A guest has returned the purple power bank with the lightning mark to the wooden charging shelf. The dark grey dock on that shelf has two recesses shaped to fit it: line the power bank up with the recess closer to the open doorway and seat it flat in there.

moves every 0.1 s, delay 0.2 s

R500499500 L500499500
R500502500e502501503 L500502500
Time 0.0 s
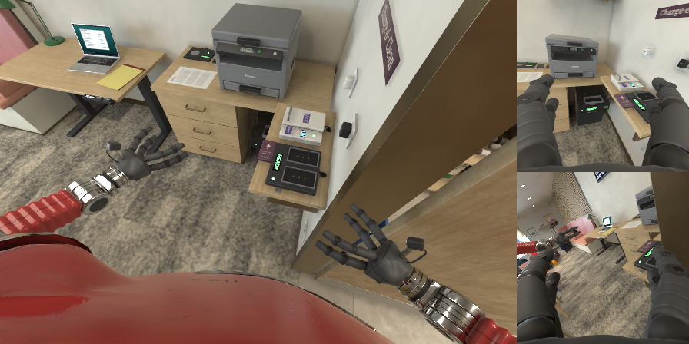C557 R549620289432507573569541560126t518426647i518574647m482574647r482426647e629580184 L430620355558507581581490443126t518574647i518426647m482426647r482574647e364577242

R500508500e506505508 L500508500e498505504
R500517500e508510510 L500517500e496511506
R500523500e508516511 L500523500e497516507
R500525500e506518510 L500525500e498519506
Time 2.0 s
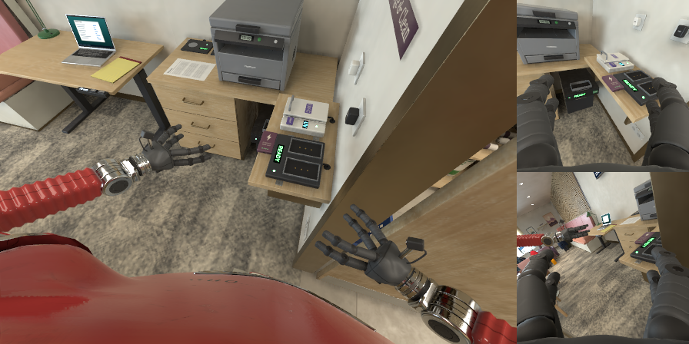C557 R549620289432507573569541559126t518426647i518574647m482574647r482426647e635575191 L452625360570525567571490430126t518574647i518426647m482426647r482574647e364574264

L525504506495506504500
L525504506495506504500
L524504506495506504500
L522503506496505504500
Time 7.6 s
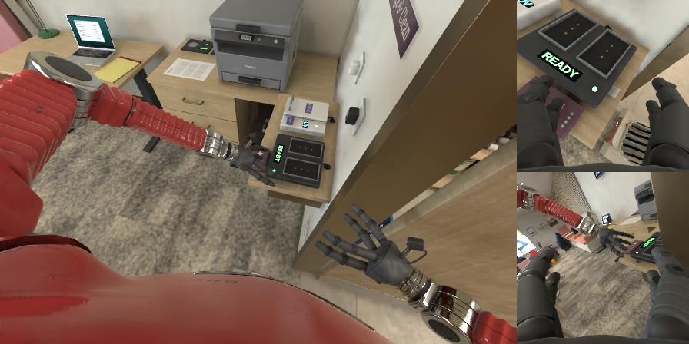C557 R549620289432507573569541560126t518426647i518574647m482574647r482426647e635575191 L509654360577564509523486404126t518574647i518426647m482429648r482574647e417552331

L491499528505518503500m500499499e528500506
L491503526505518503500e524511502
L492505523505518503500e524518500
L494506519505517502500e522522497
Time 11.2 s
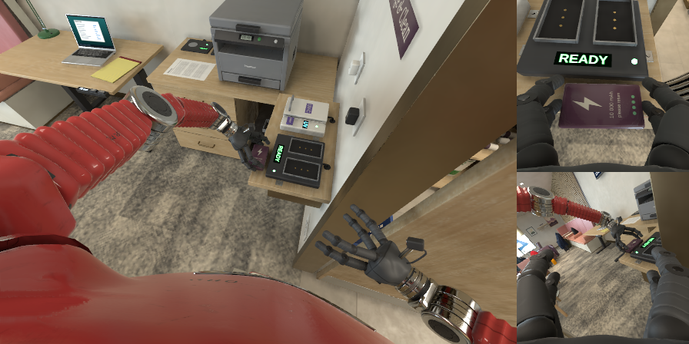C557 R549620289432507573569541560126t518426647i518574647m482574647r482426647e635575191 L503663379570569482475500403104t518560647i518440647m482434644r482565645e440570329

L505480497500493500500m500521504r500480504
L511487495500489500500m500522504r500479504
L515492494500485500500m500522503r500477503
L517495493500482500500m500523503r500476503
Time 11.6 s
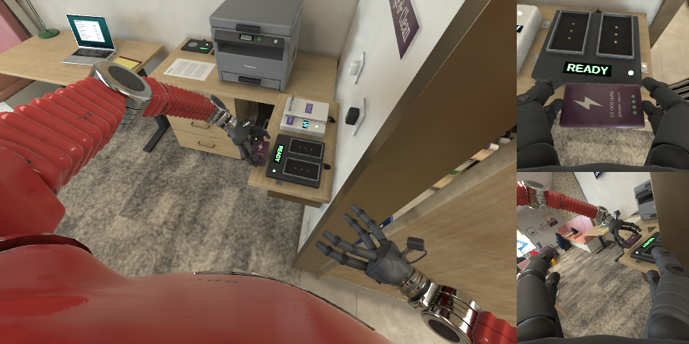C557 R549620289432507573569541560126t518426647i518574647m482574647r482426647e635575191 L506655378571569489484500401104t518560647i518440647m482435646r482566646e432560332

L517497492500482500500m500524503r500475503
L518498492500482500500m500525503r500474503
L518498492500481500500m500526502r500473502e499494501
L518498493500481500500m500527502r500472502e502497501
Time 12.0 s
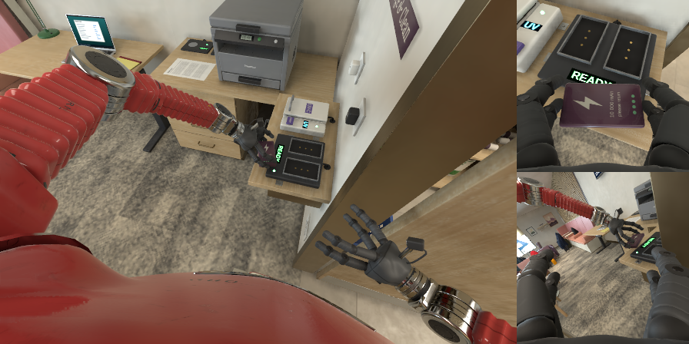C557 R549620289432507573569541560126t518426647i518574647m482574647r482426647e635575191 L513655376571569508511500401104t518560647i518440647m482435646r482565646e427556332

L517498493500482500500m500528502
L517499491500482500500m500529502r500471502
L517498492500481500500m500530502r500470502e496520494
L518498492500481500500m500531502r500469502e497528491
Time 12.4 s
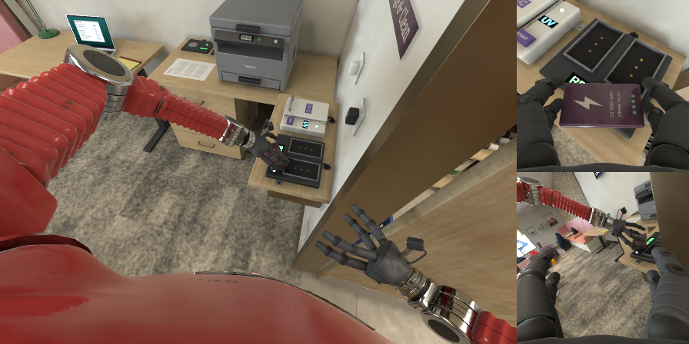C557 R549620289432507573569541560126t518426647i518574647m482574647r482426647e635575191 L521655373567570527538500407104t518560647i518440647m482435646r482565646e427557332

L518498492500481500500m500532501r500468501e499533488
L518498493500482500500m500533501r500467501e503536486
L518498493500481500500m500534501r500466501e509537485
L517498493501481500500m500535501r500465501e514535485
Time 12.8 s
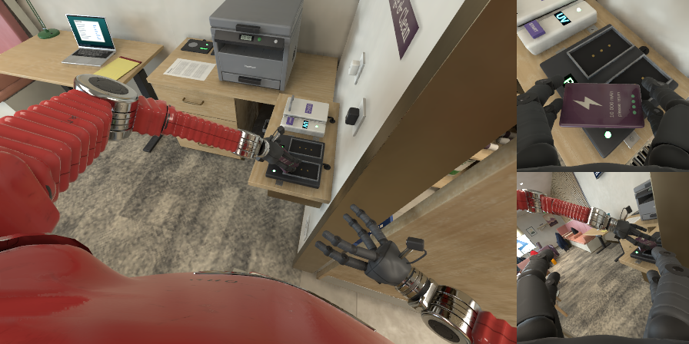C557 R549620289432507573569541560126t518426647i518574647m482574647r482426647e635575191 L528655371556570544562499421104t518560647i518440647m482435646r482565646e427570327

L518499492501481500500m500536501r500464501e519534484
L518500492500481500500m500537501e524533483
L518500492500481500500m500538500r500463500e528532481
L518501493501482500500m500539500r500462500e531529480
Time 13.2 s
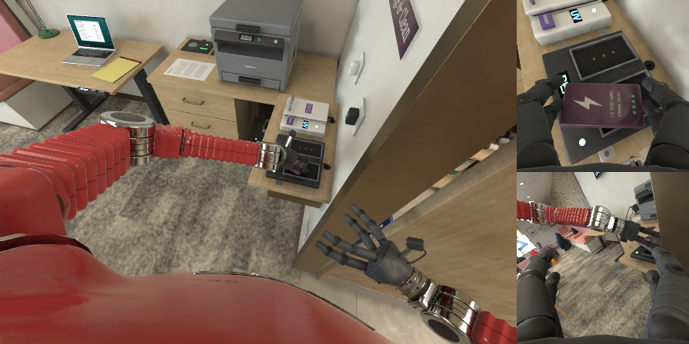C557 R549620289432507573569541560126t518426647i518574647m482574647r482426647e635575191 L535655368542570558581500442104t518560647i518440647m482435646r482565646e435584321

L519502492501482500500r500461500e536528478
L517502493500483500500m500540500e535524478
L514501493500486500500m500541500r500460500e530520479
L509500495501490500500e522514483
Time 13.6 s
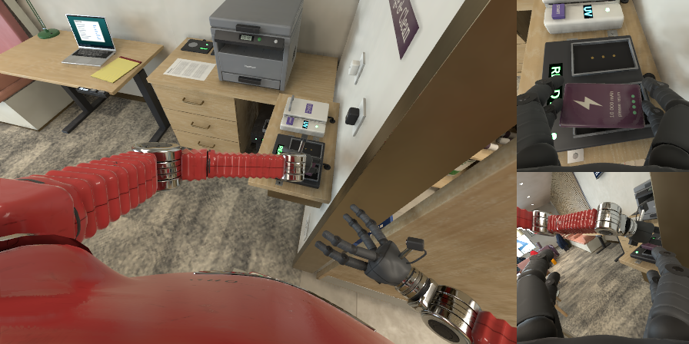C557 R549620289432507573569541559126t518426647i518574647m482574647r482426647e635575191 L542657366525570566594500465104t518560647i518440647m482435646r482565646e449596312

Lm500542500r500459500
Lr500458500
L499498500500500500500m500543500
L500498499r500457500
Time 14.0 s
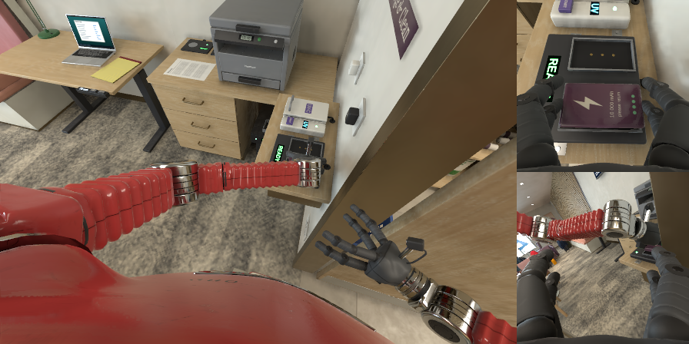C557 R549620289432507573569541560126t518426647i518574647m482574647r482426647e635575191 L544657365519570569596500473104t518560647i518440647m482435646r482565646e454599308

L500500499m500544500
L500504499r500456500e501505494
L499508499501500500500m500545499r500456499e502508491
L499508499r500455499e502508491
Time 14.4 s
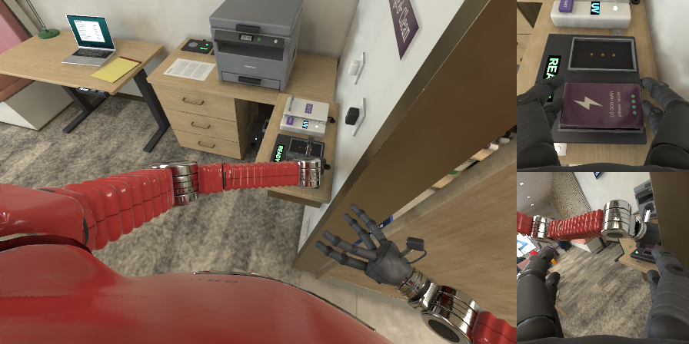C557 R549620289432507573569541560126t518426647i518574647m482574647r482426647e635575191 L544658365519570569596500473104t518560647i518440647m482435646r482565646e454600307

L500504499m500546499e502505493
L500501499r500454499e501503496
hold
hold
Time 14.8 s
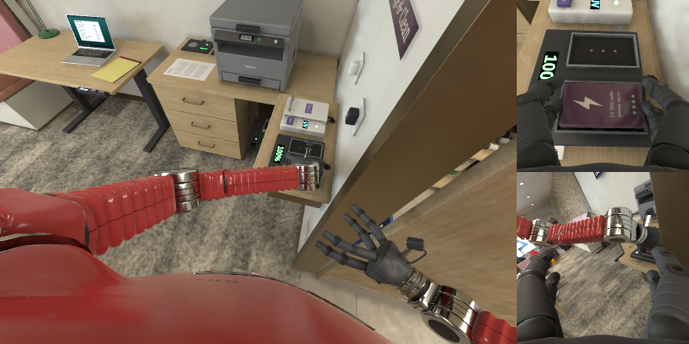C557 R549620289432507573569541560126t518426647i518574647m482574647r482426647e635575191 L544661365519570569596500473104t518560647i518440647m482435646r482565646e455603304

L500499499
Lt500503500i500497500m500502501r500498501
Lt500506500i500493500m500498501r500502501
Lt500509500i500490500m500495501r500506501
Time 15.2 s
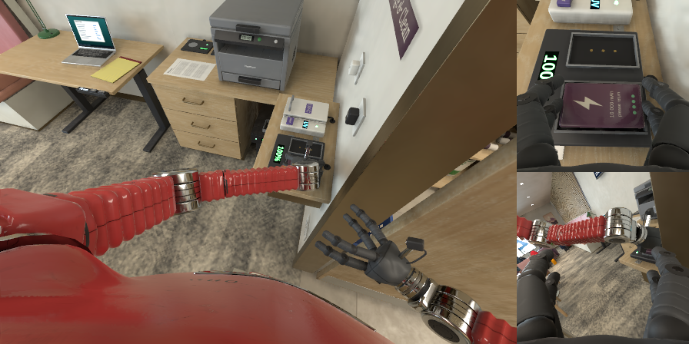C557 R549620289432507573569541560126t518426647i518574647m482574647r482426647e635575191 L544661365519570569596500473105t518561647i518440647m482435646r482565646e455603304

Lt500511500i500489500m500491501r500509501
Lm500491500r500509500
Li500496500m500493500r500504500
Lm500499500r500499500
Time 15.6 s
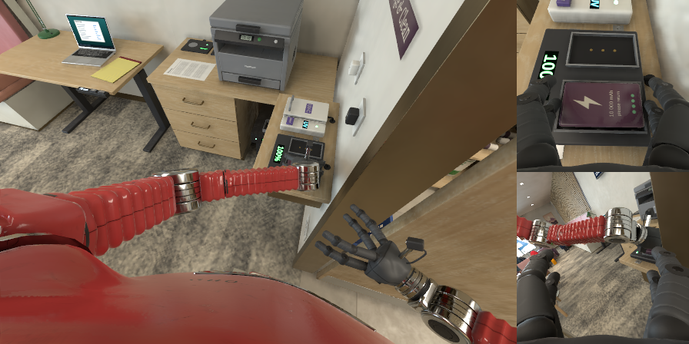C557 R549620289432507573569541560126t518426647i518574647m482574647r482426647e635575191 L544661365519570569596500473126t518573647i518427647m482425646r482575646e455603304

Lm500503501
hold
L500496500m500502500
L500490500e499504496
L499482498e497508491
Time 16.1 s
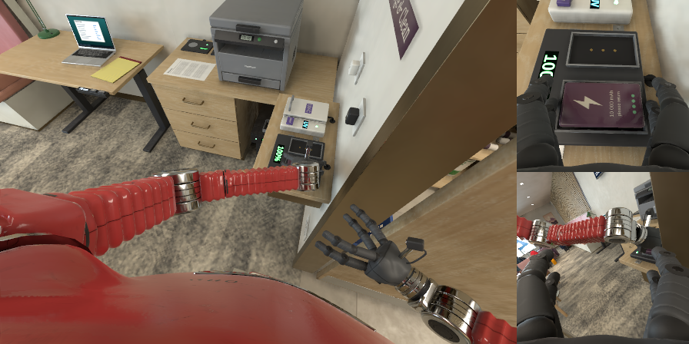C557 R549620289432507573569541560126t518426647i518574647m482574647r482426647e635575191 L544661365519570569596500473126t518574647i518426647m482426647r482574646e455602304

L497473495e495510488
L493466492e493513484
L488461486e491516479
L483461481e487514482
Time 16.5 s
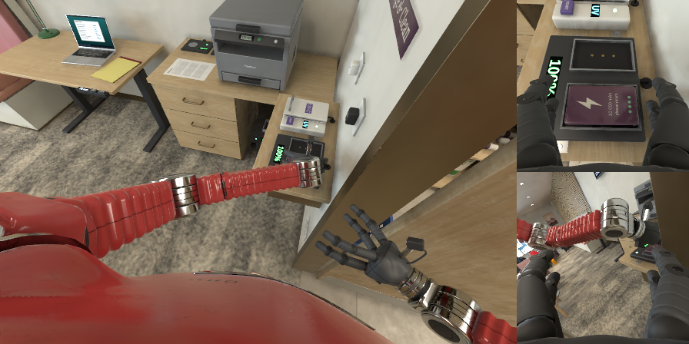C557 R549620289432507573569541560126t518426647i518574647m482574647r482426647e635575191 L543652364519570569596500473126t518574647i518426647m482426647r482574646e453607299

L481465478e483508490
L482474479
L485483483
L491491489
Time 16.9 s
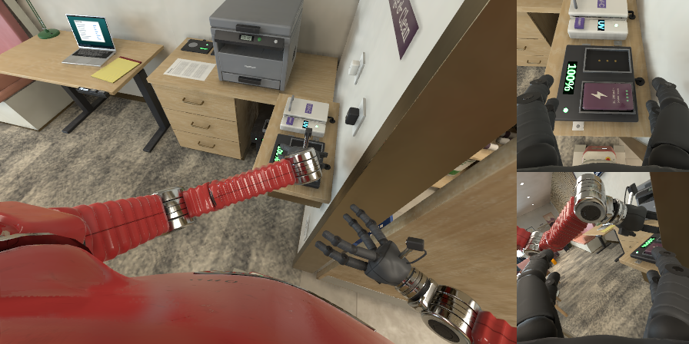C557 R549620289432507573569541560126t518426647i518574647m482574647r482426647e635575192 L536637356519570569596500473126t518574647i518426647m482426647r482574646e446611294

hold
hold
L500499499
hold
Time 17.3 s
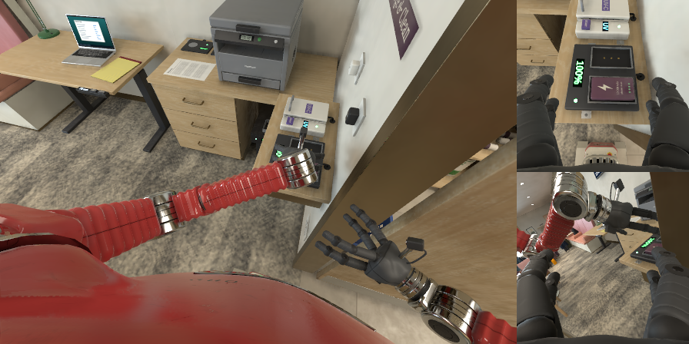C557 R549620289432507573569541560126t518426647i518574647m482574647r482426647e635575192 L533634352519570569596500473126t518574647i518426647m482426647r482574646e444611293

hold
hold
hold
hold
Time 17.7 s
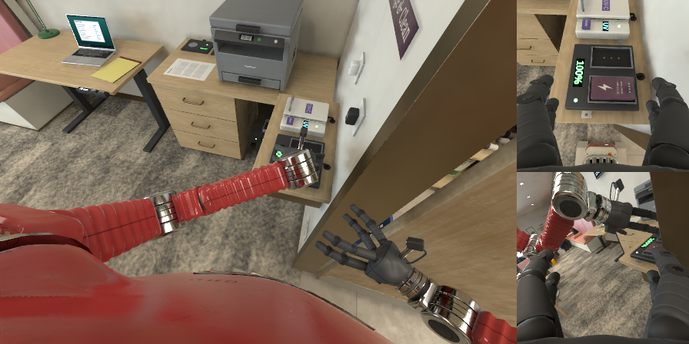C557 R549620289432507573569541560126t518426647i518574647m482574647r482426647e635575191 L533634352519570569596500473126t518574647i518426647m482426647r482574646e444611293

hold
hold
hold
hold
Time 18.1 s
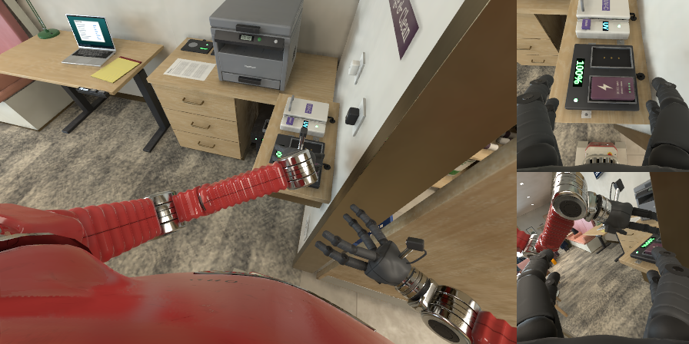C557 R549620289432507573569541560126t518426647i518574647m482574647r482426647e635575191 L533634352519570569596500473126t518574647i518426647m482426647r482574646e444611293

done
